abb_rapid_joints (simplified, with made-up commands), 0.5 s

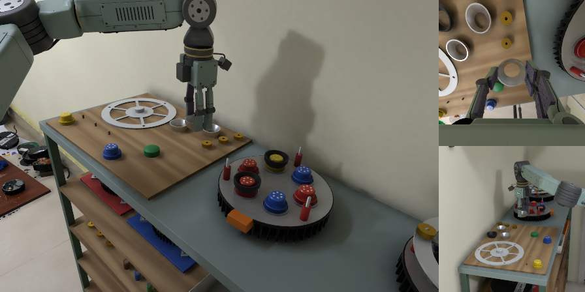R joints -54 108 79 101 70 97 -34, 707 0 111, 0 0 -100, -29 -96 0, 53. Torso joints 618. Base. Camera 208 -468 433, 68 53 -50, 64 -76 7
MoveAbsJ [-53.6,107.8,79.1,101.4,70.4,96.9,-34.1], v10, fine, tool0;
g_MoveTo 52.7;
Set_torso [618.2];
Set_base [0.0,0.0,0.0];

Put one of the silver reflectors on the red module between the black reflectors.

MoveAbsJ [-38.6,112.4,80.3,98.3,66.5,95.5,-54.8], v300, fine, tool0;
g_MoveTo 48.1;
Set_base [-0.1,0.2,0.0];
